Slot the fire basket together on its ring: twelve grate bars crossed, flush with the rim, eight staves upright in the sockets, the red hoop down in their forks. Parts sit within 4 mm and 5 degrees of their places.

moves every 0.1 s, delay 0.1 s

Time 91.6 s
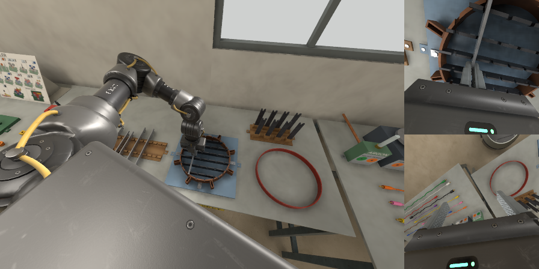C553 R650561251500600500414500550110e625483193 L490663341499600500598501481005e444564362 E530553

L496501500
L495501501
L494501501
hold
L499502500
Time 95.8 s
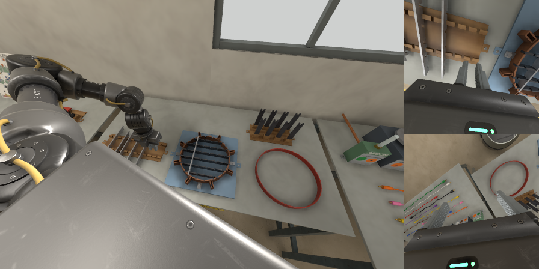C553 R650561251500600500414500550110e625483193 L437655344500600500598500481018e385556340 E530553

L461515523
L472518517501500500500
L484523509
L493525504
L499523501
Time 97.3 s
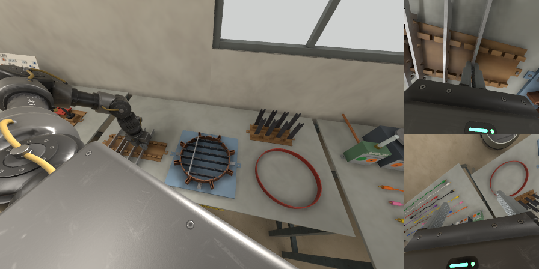C553 R650561251500600500414500550110e625483193 L421670354500600500598500481005e380559335 E530553

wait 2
L500492500
L500482500
L501471500
L502465499
L511467497
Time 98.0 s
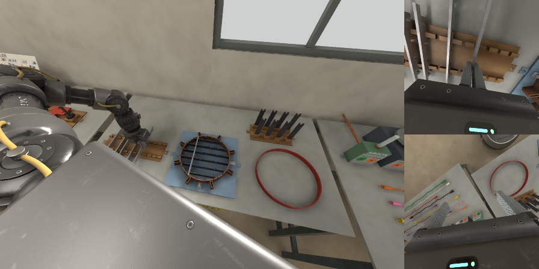C553 R650561251500600500414500550110e625483192 L421663354500600500598500481005e377557332 E530553

L523474495
L540484493e522496524
L552491491e536497535
L559496489
L561498488
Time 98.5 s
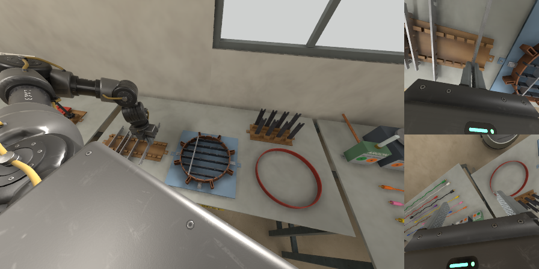C553 R650561251500600500414500550110e625483192 L437653351500600500598500481005e383554338 E530553

L561499487
L561499487
L560500488
L561500488e566502526
L562499488
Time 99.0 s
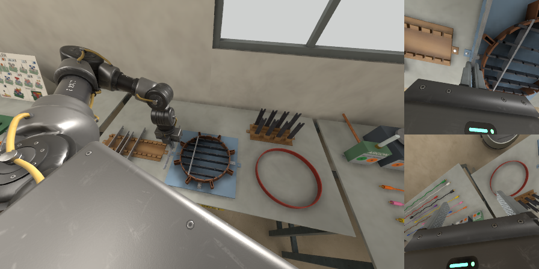C553 R650561251500600500414500550110e625483192 L469653345500600500598500481005e418557358 E530553

L561499488
L557500488
L552502489
L540505492
L529508494
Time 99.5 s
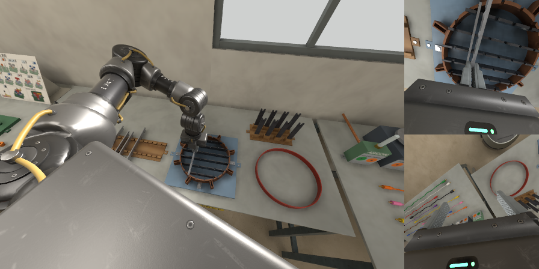C553 R650561251500600500414500550110e625483193 L495654340500600500598500481005e447559363 E530553

L514511497500499500500
L505513499e507508499
L500510500e501504500
hold
hold
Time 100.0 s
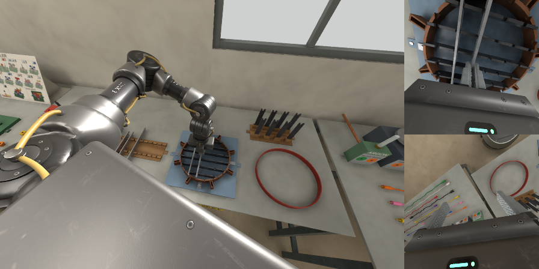C553 R650561251500600500414500550110e625483192 L499659339500600500598501482005e452562362 E530553

hold
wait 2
L499503500
L499506500
L500510499
L501511499
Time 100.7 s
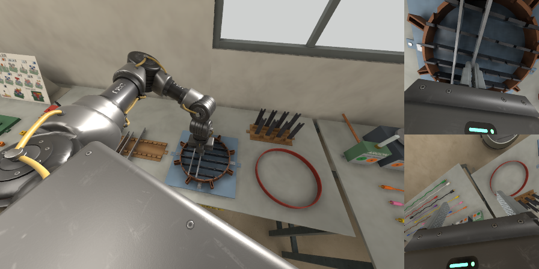C553 R650561251500600500414500550110e625483193 L499660339500600500598500482005e452563362 E530553

L500510499
L500507500
L499504501
L498503500
L496503500
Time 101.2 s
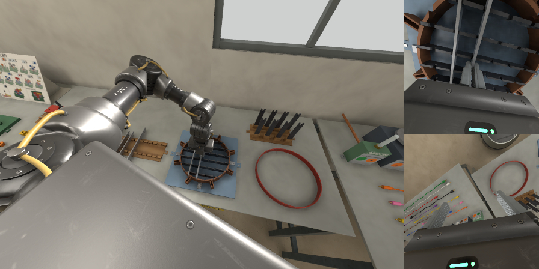C553 R650561251500600500414500550110e625483193 L499664339500600501598500482005e452566362 E530553

L496504501499500500500
L500503500
L502502499
L502503499
L500504500
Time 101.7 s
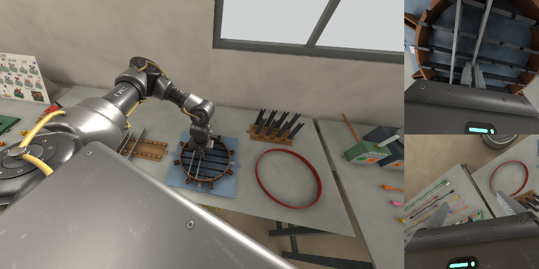C553 R650561251500600500414500550110e625483193 L499666339500600500598500481005e452567362 E530553

hold
L499501500
hold
hold
L499501500499500500513
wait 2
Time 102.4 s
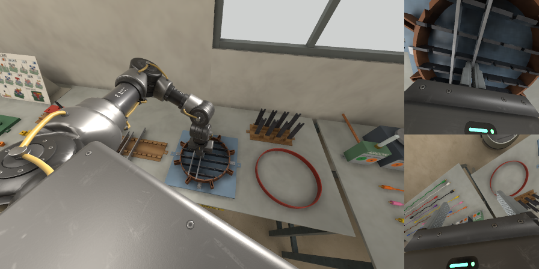C553 R650561251500600500414500550110e625483193 L499666339500600501598500481005e451568362 E530553

L500501500
hold
hold
hold
hold
L500492500
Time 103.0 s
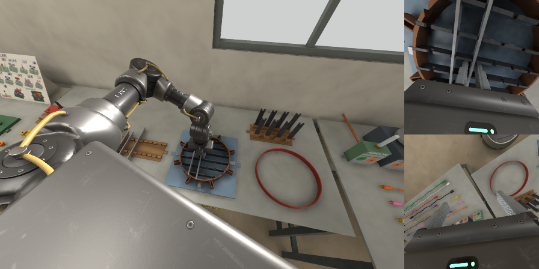C553 R650561251500600500414500550110e625483193 L499667339500600500598500482018e451568362 E530553

L499484500
L498475500
L494473500
L483475501
L470481501e470484501
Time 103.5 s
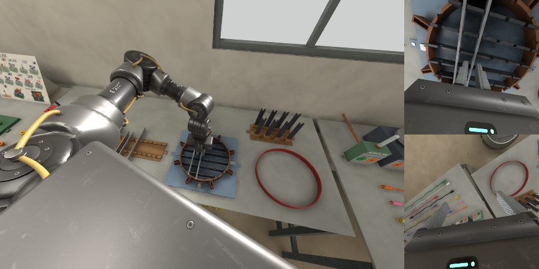C553 R650561251500600500414500550110e625483193 L497657339500600500598500482018e449563363 E530553

L455489502e455486499
L446494502e444491495
L442498502
L442500502
L441500502
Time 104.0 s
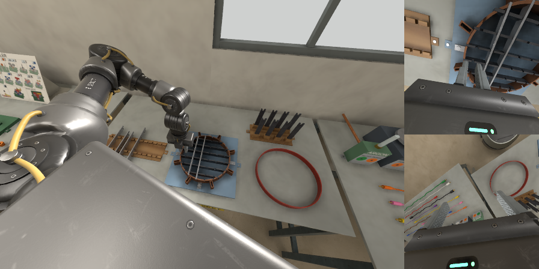C553 R650561251500600500414500550110e625483193 L475653340500600500598500482018e427557361 E530553

L441500502
L441500502
L442501502500501500500
L446500502
L453500502
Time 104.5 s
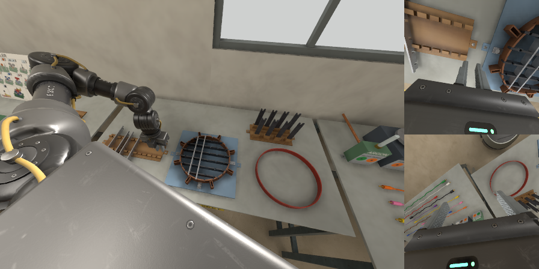C553 R650561251500600500414500550110e625483193 L446653341501600499598499481018e395557348 E530553

L465500501
L476500501
L488500501
hold
L500500500
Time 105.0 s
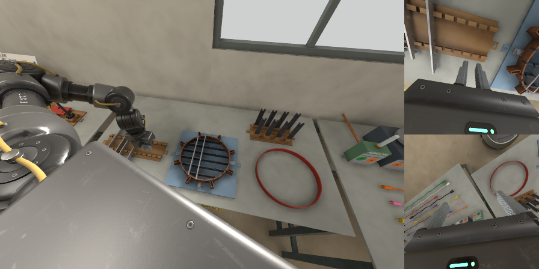C553 R650561251500600500414500550110e625483193 L433653341501600499598499480018e379556335 E530553

hold
hold
L493501504
L485502509
L472504516
L463506522501500500500
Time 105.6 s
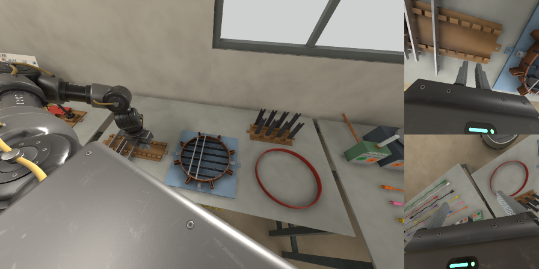C553 R650561251500600500414500550110e625483193 L429653343500600499598500481018e378556333 E530553

L455509526
L454511527501500501500
L461514523
L472518517
L484523509
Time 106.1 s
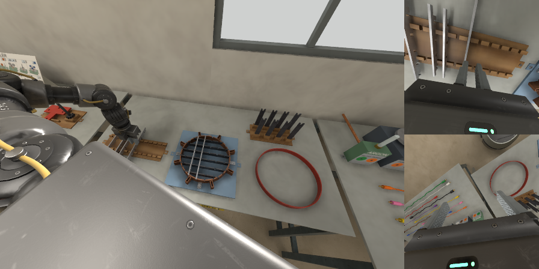C553 R650561251500600500414500550110e625483193 L410659355500600500598500481018e371555324 E530553

L494525504
L499523500
L500518499e506502509
L500510500
hold
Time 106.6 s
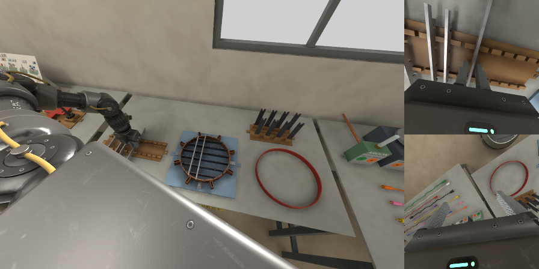C553 R650561251500600500414500550110e625483192 L407670356500600500598500481018e374557328 E530553

hold
L500500499500500500482
hold
hold
hold
hold
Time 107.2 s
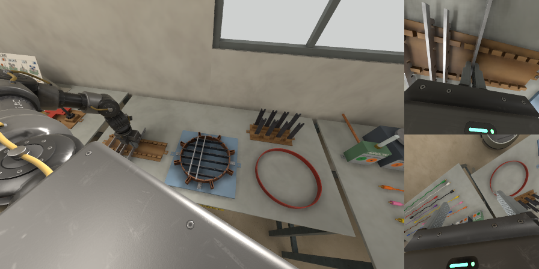C553 R650561251500600500414500550110e625483193 L407670356500600500598500481005e374557328 E530553

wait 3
L500491500
L500482500
L500471500
L503466500
L512467498
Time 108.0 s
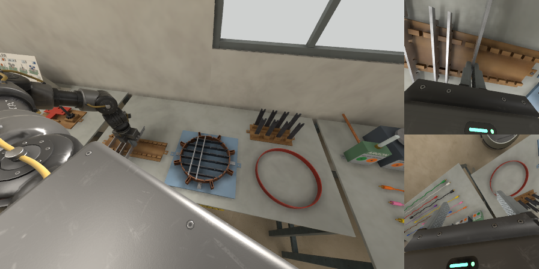C553 R650561251500600500414500550110e625483192 L407664356500600500598500481005e371556325 E530553

L523474496
L539483493
L551491491
L559496489
L561498488e539500541
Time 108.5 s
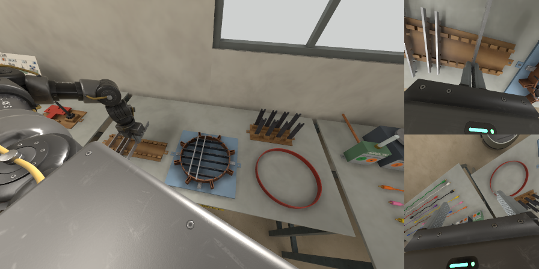C553 R650561251500600500414500550110e625483193 L423653354499600500598501481005e377555333 E530553

L561500487e546501542
L561499487e550501541
L561500487499499499500e555503538
L561499488
L561499488
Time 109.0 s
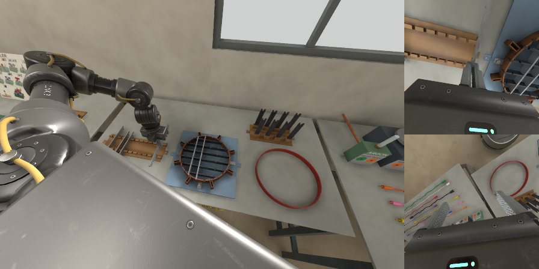C553 R650561251500600500414500550110e625483193 L449653348500600500598500481005e397556349 E530553

L560499488
L560499488
L560499488e569502517
L560499488e570501512
L560499488e566500508
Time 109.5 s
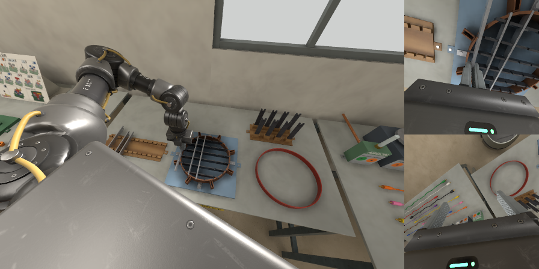C553 R650561251500600500414500550110e625483192 L479653343500600500598500482005e428558361 E530553

L557500489
L551502490
L540505492
L528509494
L515511497
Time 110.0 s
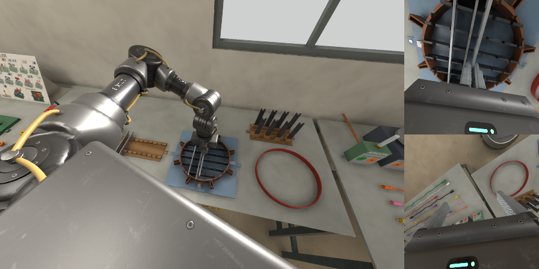C553 R650561251500600500414500550110e625483193 L505654338500600500598500482005e456559362 E530553

L506512499
L500509500
hold
hold
hold
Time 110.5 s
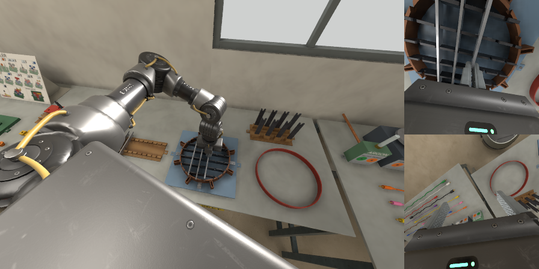C553 R650561251500600500414500550110e625483192 L509659337500600500598500482005e461563361 E530553

hold
L499503500
L499507501
L498510501
L499511501
L499510500
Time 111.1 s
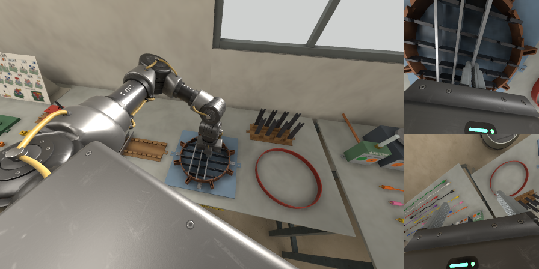C553 R650561251500600500414500550110e625483193 L508662337500600500598500481005e460566361 E530553

L500507500
L501504500
L501503500
L503503500
L503504499
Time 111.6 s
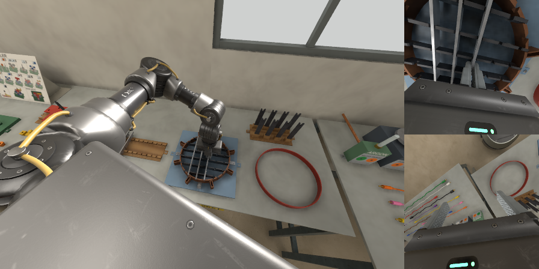C553 R650561251500600500414500550110e625483193 L509664338500600500598500481005e461567361 E530553

L501504500
L497503501
L497503501
L499504500
L500504500
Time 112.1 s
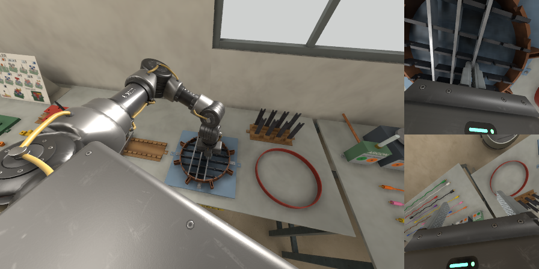C553 R650561251500600500414500550110e625483193 L508665337500600500598500481005e460568361 E530553

hold
hold
hold
L500501501501500500513
hold
hold
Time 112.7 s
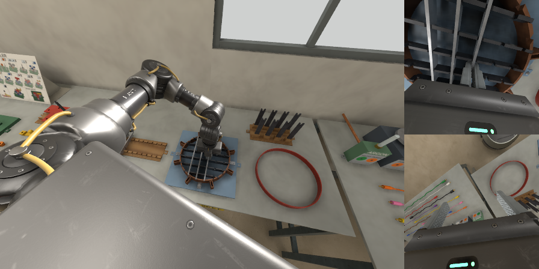C553 R650561251500600500414500550110e625483193 L509666337500600499598500481006e461569361 E530553

L500501500
hold
hold
hold
L500492500
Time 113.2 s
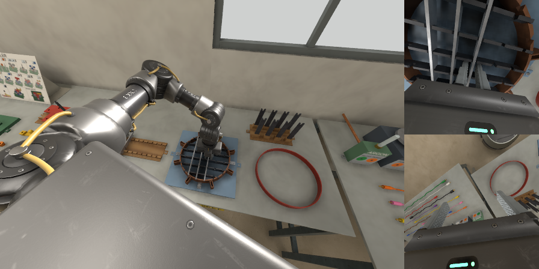C553 R650561251500600500414500550110e625483193 L509667337500600500598500481018e461569361 E530553

L500483500
L498475501
L494472501e497477503
L483475503
L470480506
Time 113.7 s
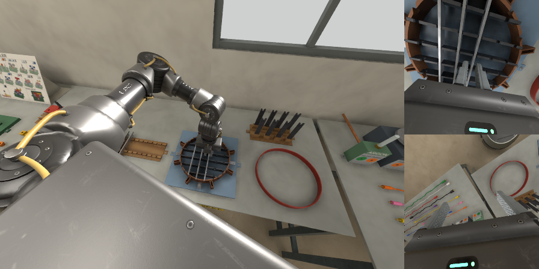C553 R650561251500600500414500550110e625483193 L507657338500600500598500481018e460563362 E530553

L456489509500500501500
L448494511
L442498511
L442500511500500500500
L442500511
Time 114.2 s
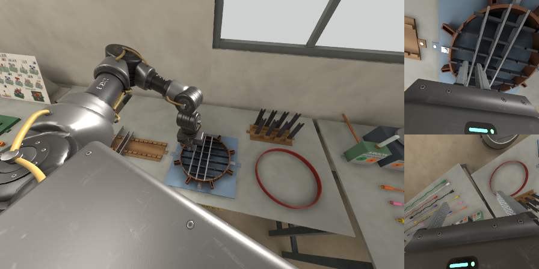C553 R650561251500600500414500550110e625483192 L482653343499600500598501481018e432558362 E530553

L443500511e436496484
L442500511e437493480
L441500512
L442500512
L442500512
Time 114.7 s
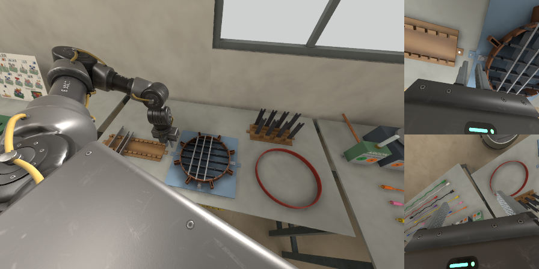C553 R650561251500600500414500550110e625483193 L454653348500600500598500481018e401556351 E530553

L442500511
L443500511501501500500
L447500511
L453500509
L465500507
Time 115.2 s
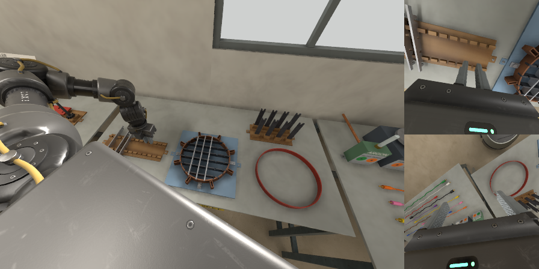C553 R650561251500600500414500550110e625483193 L429653353500600500598500481018e381555337 E530553

L477500505
L489500503
hold
hold
hold
hold
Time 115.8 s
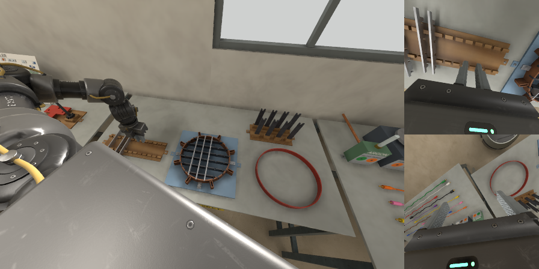C553 R650561251500600500414500550110e625483193 L421653354500600500598500481018e375555330 E530553

L492501501
L483502503
L469504505
L459506507
L451509508
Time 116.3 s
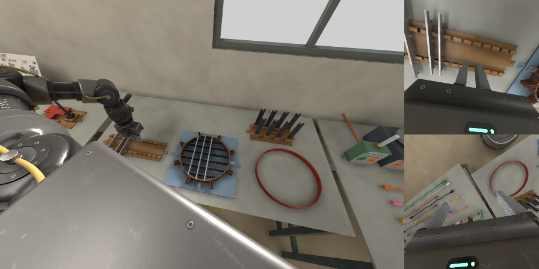C553 R650561251500600500414500550110e625483193 L411654356500600500598500481018e370554324 E530553

L451512508500499500500
L458515507
L469518505
L483522503
L493525501
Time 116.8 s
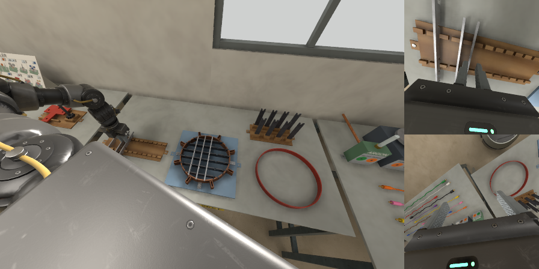C553 R650561251500600500414500550110e625483193 L394661359500600500598500481018e367555319 E530553

L500523500
L501517500
L501509499
L500503499
hold
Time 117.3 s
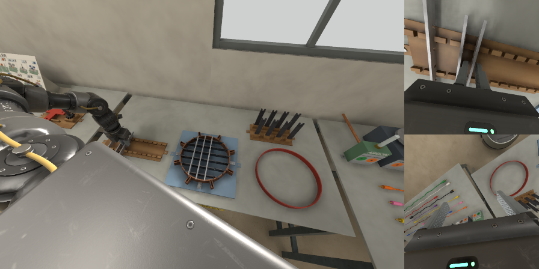C553 R650561251500600500414500550110e625483192 L393670359500600500598500481018e369556323 E530553

L500500500500500500482
hold
hold
hold
hold
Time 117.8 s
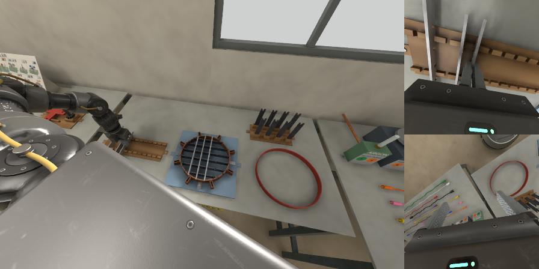C553 R650561251500600500414500550110e625483193 L393670359500600500598500481005e369556323 E530553

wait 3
L500492500
L500483500
L500472500
L502466499
L510467498
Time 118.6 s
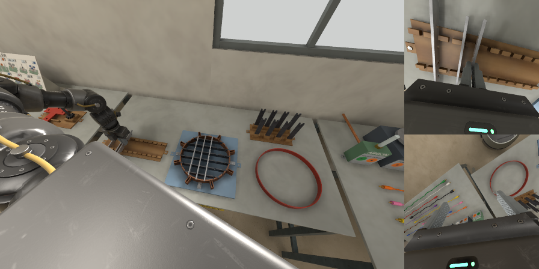C553 R650561251500600500414500550110e625483192 L393664359500600500598500481005e368555320 E530553

L521474496
L536484494
L548491492
L556496489
L559498489e525502535
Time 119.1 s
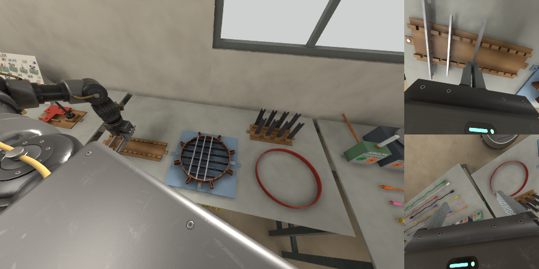C553 R650561251500600500414500550110e625483193 L405653357500600500598500481005e368554321 E530553

L560499488e531502538
L560499489e536501540
L559500488e541502540
L560499489
L558500488
